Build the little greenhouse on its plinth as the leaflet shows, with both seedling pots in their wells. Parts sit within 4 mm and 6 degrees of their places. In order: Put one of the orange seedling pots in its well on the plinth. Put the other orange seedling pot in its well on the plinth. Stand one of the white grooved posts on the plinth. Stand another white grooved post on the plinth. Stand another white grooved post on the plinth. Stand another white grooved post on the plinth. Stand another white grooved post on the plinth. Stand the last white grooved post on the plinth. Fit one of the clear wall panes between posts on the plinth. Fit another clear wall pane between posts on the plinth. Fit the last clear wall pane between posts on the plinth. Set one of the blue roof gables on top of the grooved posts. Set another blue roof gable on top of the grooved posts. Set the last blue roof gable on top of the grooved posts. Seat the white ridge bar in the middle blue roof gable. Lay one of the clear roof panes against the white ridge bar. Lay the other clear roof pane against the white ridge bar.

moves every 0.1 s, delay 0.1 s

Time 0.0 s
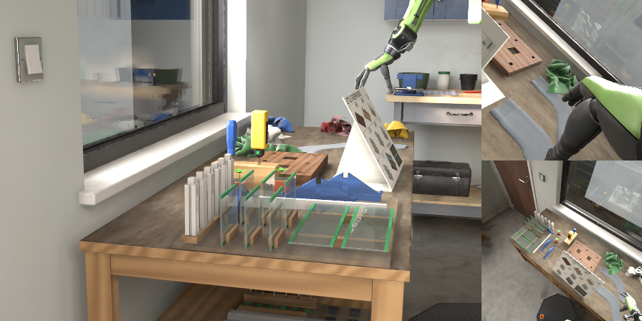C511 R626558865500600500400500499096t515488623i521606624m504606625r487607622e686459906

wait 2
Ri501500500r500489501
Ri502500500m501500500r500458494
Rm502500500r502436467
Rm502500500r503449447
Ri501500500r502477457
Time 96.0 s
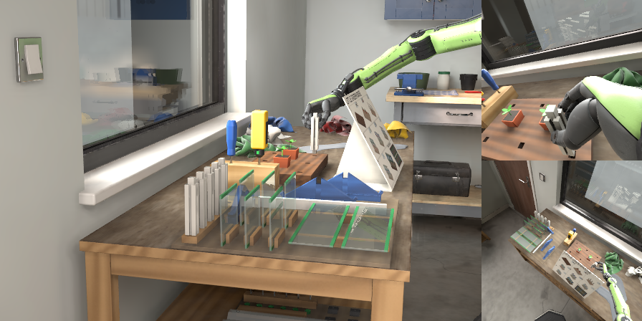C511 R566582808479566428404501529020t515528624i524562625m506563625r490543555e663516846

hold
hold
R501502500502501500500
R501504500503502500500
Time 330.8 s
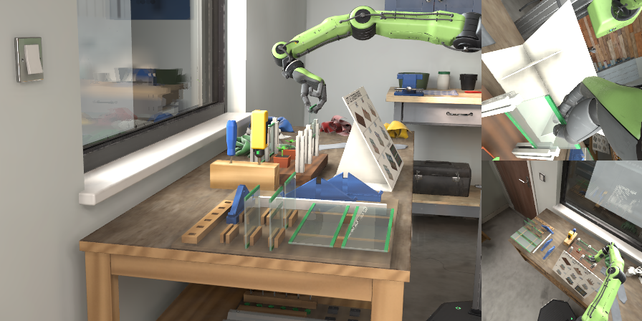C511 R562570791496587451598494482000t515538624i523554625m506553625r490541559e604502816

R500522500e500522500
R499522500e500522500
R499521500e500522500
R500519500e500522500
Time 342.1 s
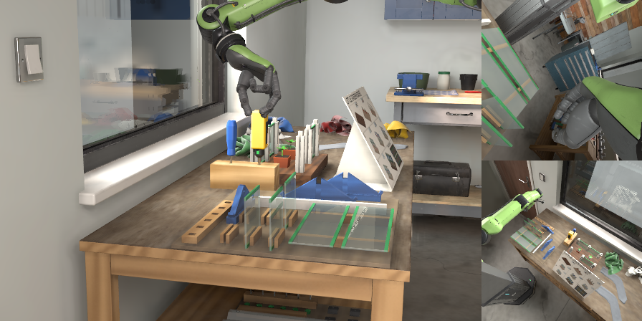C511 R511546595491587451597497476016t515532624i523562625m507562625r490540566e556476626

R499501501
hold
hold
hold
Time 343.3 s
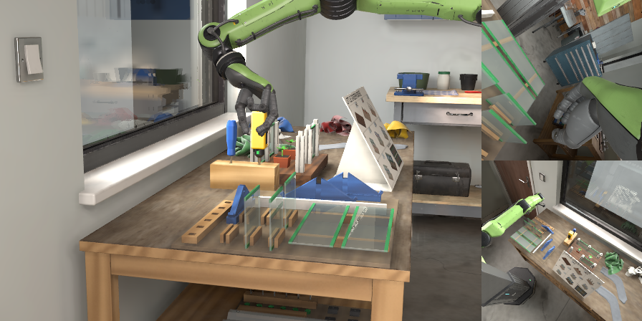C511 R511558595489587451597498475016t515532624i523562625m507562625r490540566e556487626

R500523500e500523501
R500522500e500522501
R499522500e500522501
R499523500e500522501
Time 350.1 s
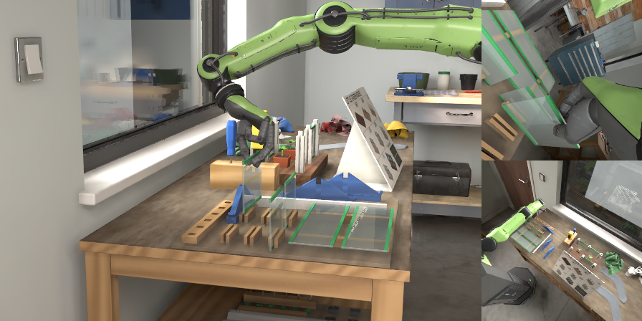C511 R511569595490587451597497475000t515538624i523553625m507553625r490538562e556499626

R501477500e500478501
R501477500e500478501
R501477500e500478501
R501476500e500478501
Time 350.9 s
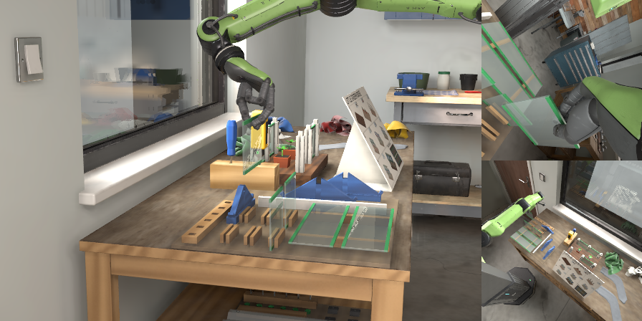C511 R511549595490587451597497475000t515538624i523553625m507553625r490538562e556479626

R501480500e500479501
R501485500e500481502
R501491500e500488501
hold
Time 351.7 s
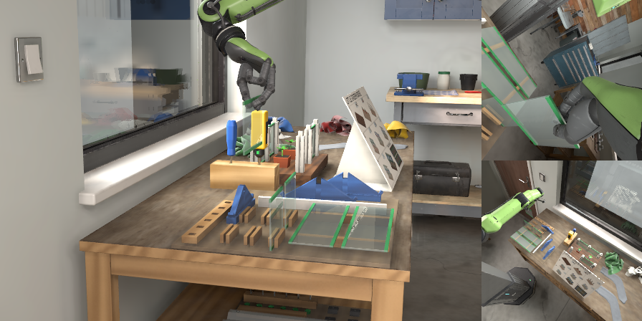C511 R511541595490587451597497475000t515538624i523553625m507553625r490538562e556471626

hold
B495500503
B487500507
B478500511
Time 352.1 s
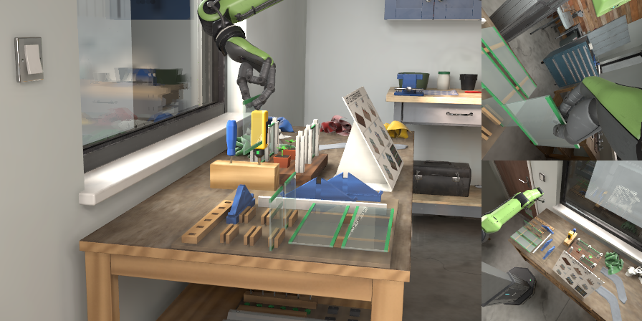C511 R511541595490587451597497475000t515538624i523553625m507553625r490538562e557471627

B469500515
B461499520
B454499524
R501499500 B448499526
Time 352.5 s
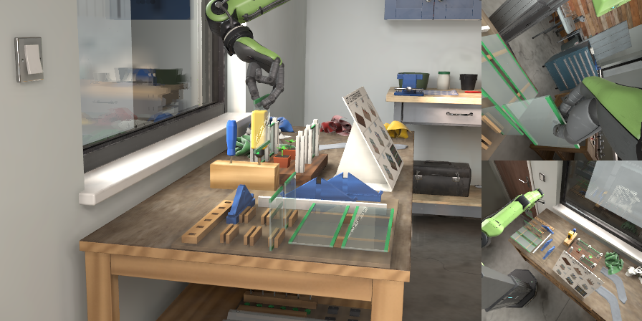C511 R518541599492587451598497480000t515538624i523553625m507553625r490538562e563471634

B442499527
B437498531
B433498533
B430498534
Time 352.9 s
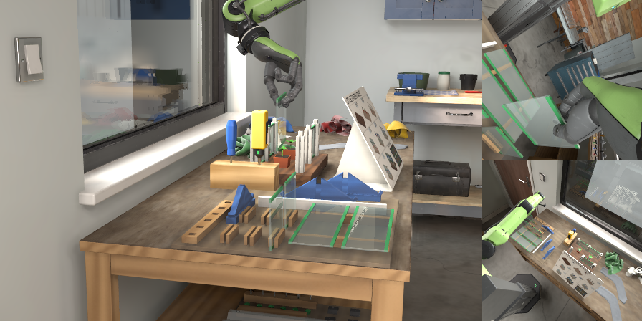C511 R530541608497587450599497489000t515538624i523553625m507553625r490538562e571471648

B429498534
R500500500 B429498535
B430498534
B432498533
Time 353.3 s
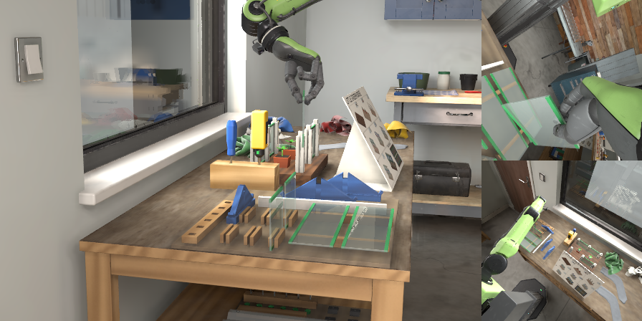C511 R542541621502587450600497499000t515538624i523553625m507553625r490538562e579471664

B435498532
B439498530
B444498527
B450498523
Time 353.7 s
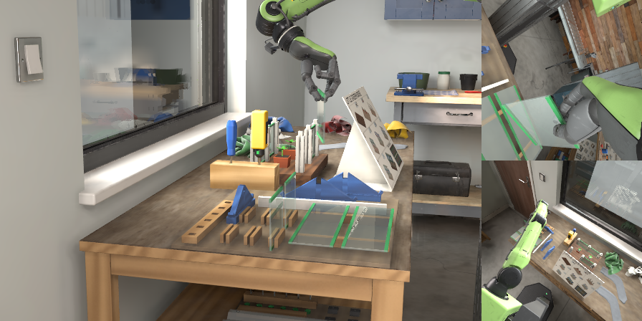C511 R552541632507587451600497509000t515538624i523553625m507553625r490538562e585471678

B457499519
R500500499 B464499515
R499500500 B473499513
B481499509
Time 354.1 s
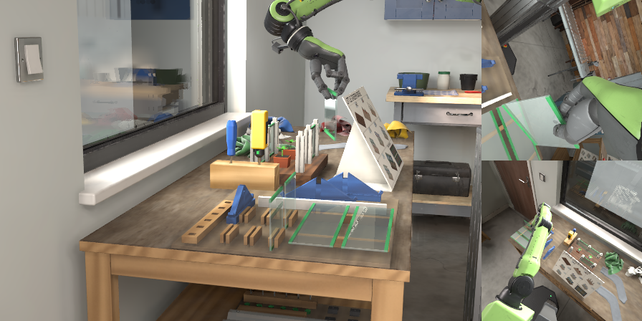C511 R558541641509587451599497514000t515538624i523553625m507553625r490538562e587471687

B490499504
B495500497
B491500485
B481500469
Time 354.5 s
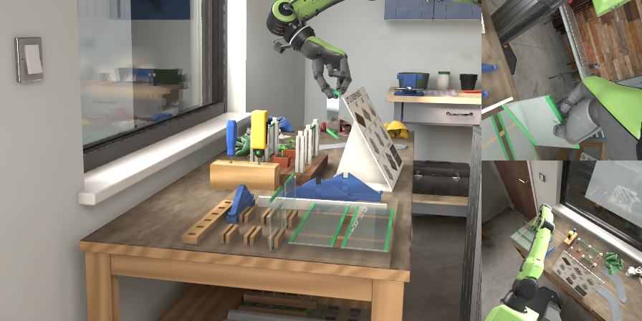C511 R558541644509587451599498515000t515538624i523553625m507553625r490538562e587471693

R500499505 B471501454
R500498509499501500500 B463502440
B458502431
B455503428
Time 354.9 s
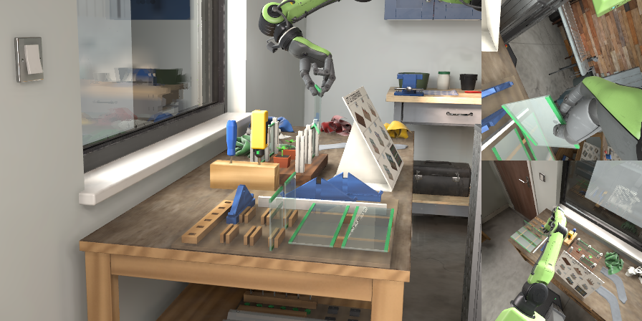C511 R550541681502587450600497500000t515538624i523553625m507553625r490538562e586472728

B455503428
B458503433
B463502441
B471502452
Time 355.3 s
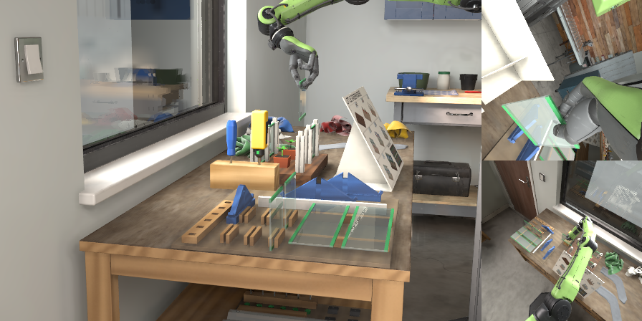C511 R548541734492587451598497479000t515538624i523553625m507553625r490538562e593472772

B480501467
R500500495 B489501484
R499500493
hold
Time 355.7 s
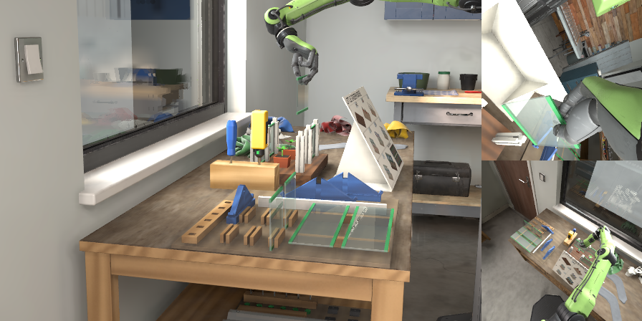C511 R551541756488586451596497471000t515538624i523553625m507553625r490538562e597472785

hold
hold
hold
R506505507499495501500 B500500500
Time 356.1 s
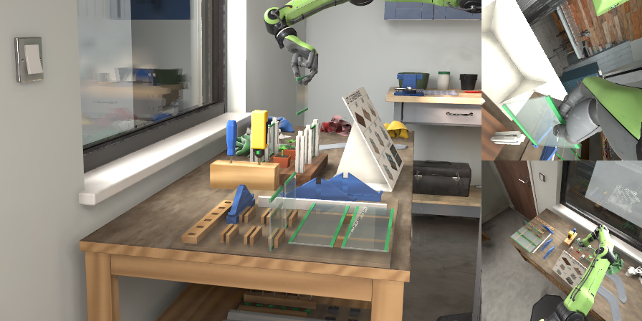C511 R550541754488587452596497472000t515538624i523553625m507553625r490538562e596471784

R510511510498491501500
R507509507498493501500
hold
hold
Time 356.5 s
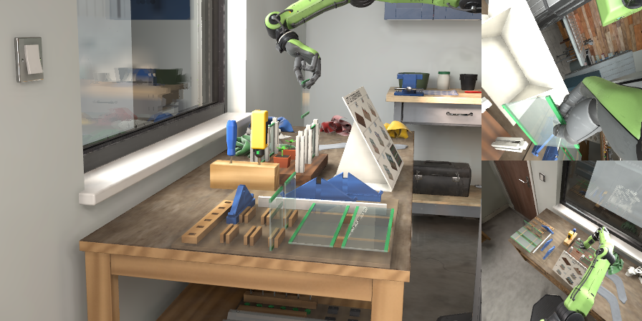C511 R553544757491585449598498480000t515538624i523553625m507553625r490538562e596473785

R501499500
hold
R500505500e500505500
R500513500e500513500
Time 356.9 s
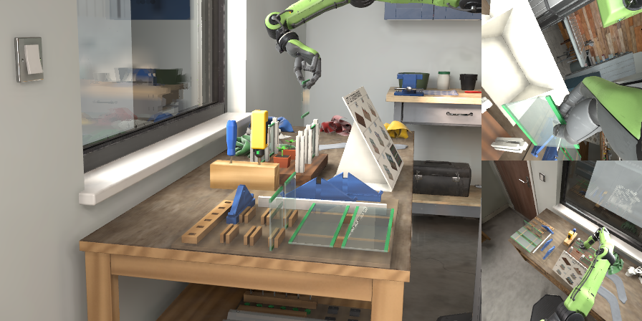C511 R553544757491585449598498480000t515538624i523553625m507553625r490538562e596473785

R500517500e500518500
R500516500e500517500
R500509500e500511500
hold
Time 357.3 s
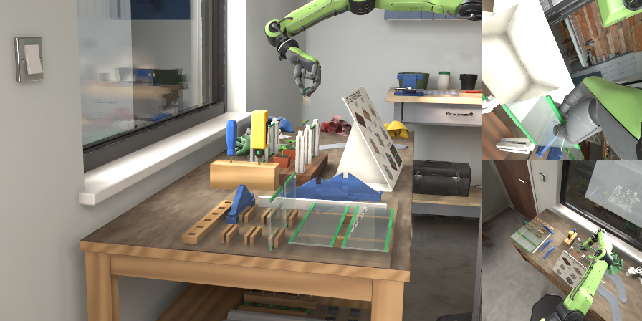C511 R553551757491585449598498480000t515538624i523553625m507553625r490538562e596480785

hold
hold
hold
hold
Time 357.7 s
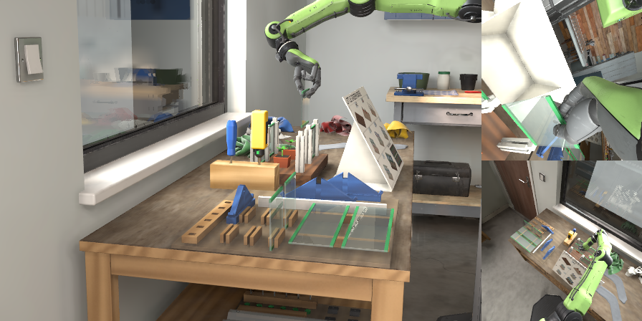C511 R553551757491585449598498480000t515538624i523553625m507553625r490538562e596480785

R500503500e500503500
R500509500e500509500
R500515500e500516500
R500517500e500517500
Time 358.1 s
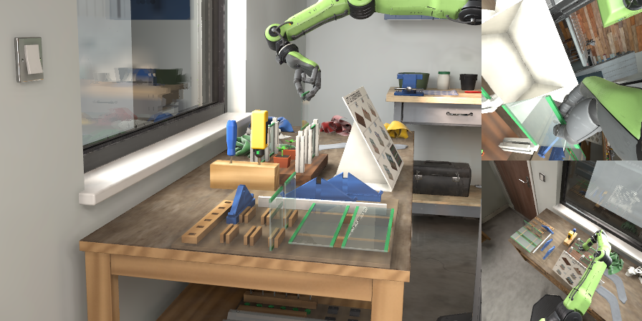C511 R553555757491585449598498480000t515538624i523553625m507553625r490538562e596484785

R500512499e500513500
hold
hold
R501499500
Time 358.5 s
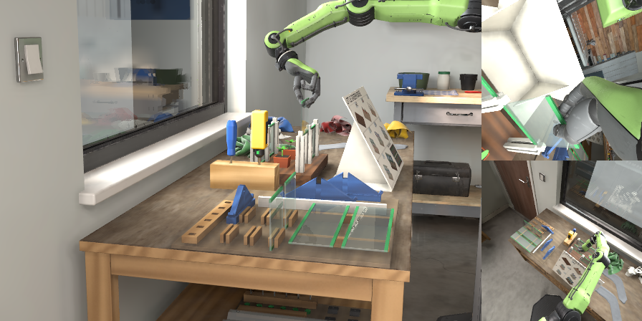C511 R553558757491585449598498480000t515538624i523553625m507553625r490538562e596487785

hold
hold
R500501500
R500506500e500506500
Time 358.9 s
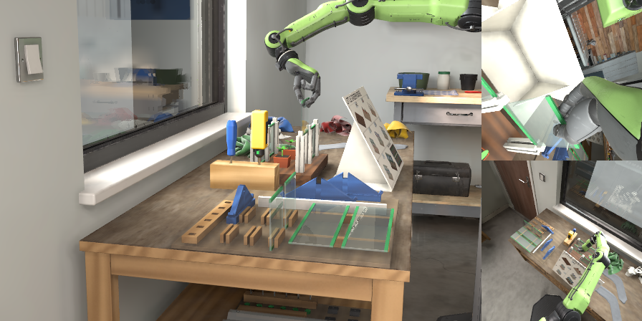C511 R553558757491585449598498480000t515538624i523553625m507553625r490538562e596487785

R501513500e500514500
R500520500e500519500
R499525500e500522500
R499526500e500523500
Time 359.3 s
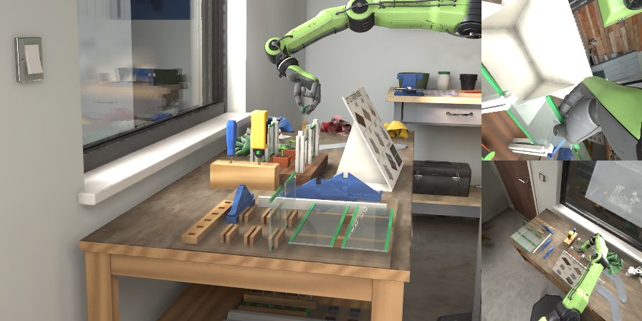C511 R553567757491585449598499480000t515538624i523553625m507553625r490538562e596494785

R500525500e500523500
R500524500e500522500
R500523500e500522500
R499521500e500522500
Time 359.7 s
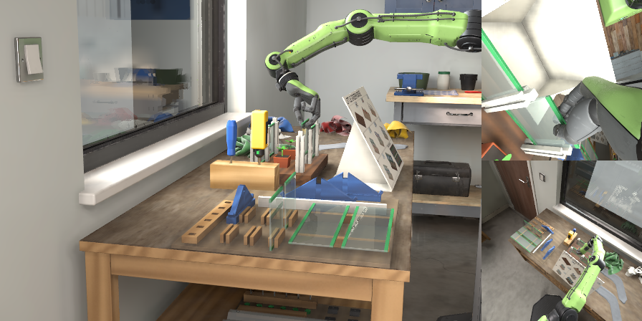C511 R553577757491585449598499480000t515538624i523553625m507553625r490538562e597505785

R499520500e500522500
R499517500e500521499
R500510499e500514499
hold
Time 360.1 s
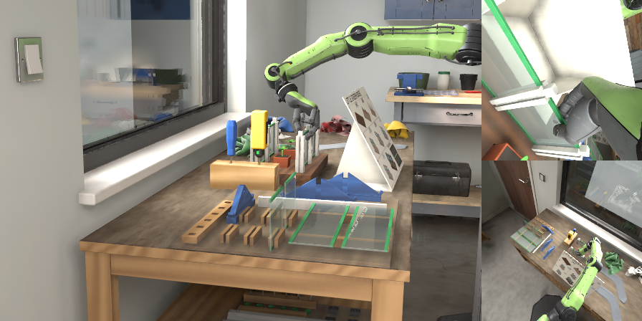C511 R553584757491585449598498480000t515538624i523553625m507553625r490538562e596512785

hold
R501501500
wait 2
Rt501505499i500498499m500497499r500499500
Rt500501500i500499500m500499500r500499500
Rt500499500i500501500m500501500r500501500
Rt500498500i500503500m500503500r500501500
Rt500496500i500504500m500504500
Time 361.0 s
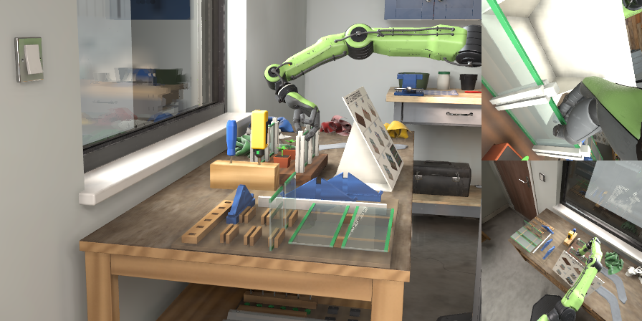C511 R553584757491585449598498480002t515537624i523554625m507554626r490538562e596513785

Rt500494500i500506500m500509500r500500501
Rt500496500i500506500m500507500r500501503
hold
Rr500501503
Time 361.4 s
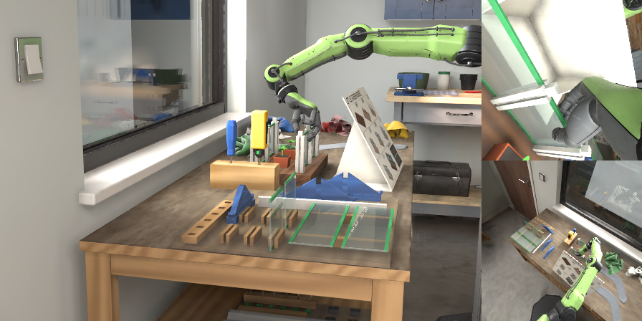C511 R553584757491585449598498480015t515532624i523561625m507562626r490539564e596513785

hold
Rr500501501
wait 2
R500498500
R500492500e500492500
